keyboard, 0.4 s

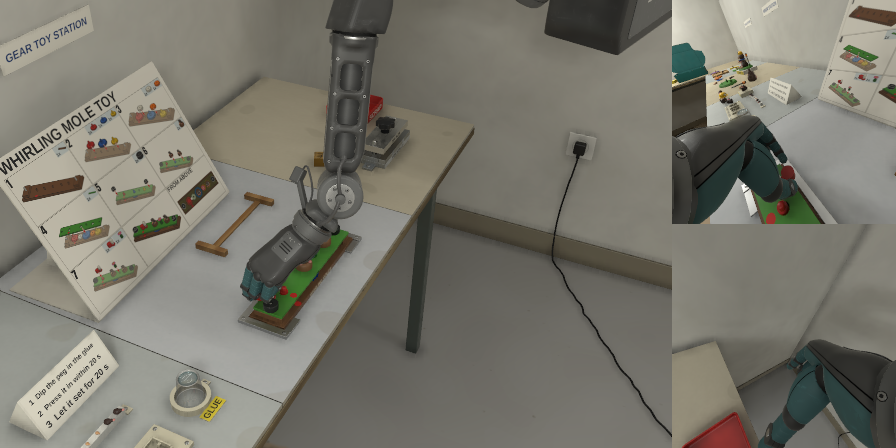R 96 663 1745, -20 95 -25, -13 23 97, 72, tips 15 -12 123, 16 105 124, 6 44 75, -10 40 66. L -116 817 925, -24 94 23, 67 -1 74, 15, tips 15 -25 124, 15 -68 125, 6 -43 74, -10 -40 66. Base. Camera 862, 1 59 80, 100 -1 0

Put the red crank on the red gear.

R> x1 L> f2 x5 thumb 0 -6 0 index 0 5 0
